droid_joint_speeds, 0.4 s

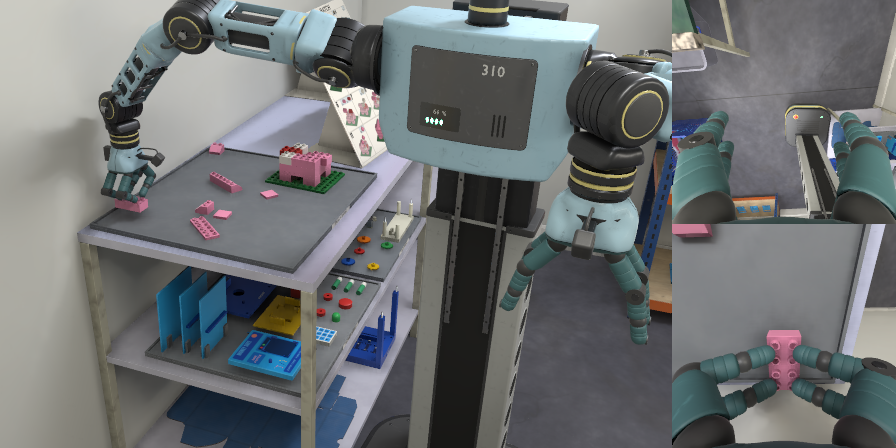R joints -41 107 -66 63 27 44 72, 84 -735 42, 1 0 -100, 100 9 1, 14, tips 19 -15 108, 19 15 109, -19 15 109, -19 -15 108. L joints 106 48 -94 91 -79 98 -47, 505 235 310, 0 0 -100, 0 -100 0, 112, tips 19 66 131, 19 -66 131, -19 -66 131, -19 66 131. Torso joints 740. Base. Camera 1195 274 728, -81 -37 -45, -43 90 2

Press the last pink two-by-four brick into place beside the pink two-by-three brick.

[0.64, 0.41, -1.11, 0.92, 0.65, -0.02, -1.04, 1.00, 0.000, 0.006, -0.007, 0.000, -0.007, -0.007, 0.000, -0.008, -0.006, 0.000, 0.006, -0.001, 0.00, -0.01, 0.00, 0.00, 0.00, 0.00, 0.01, 0.00, 0.000, 0.000, 0.000, 0.000, 0.000, 0.000, 0.000, 0.000, 0.000, 0.000, 0.000, 0.000, 0.000, 0.000, 0.000, 0.000]
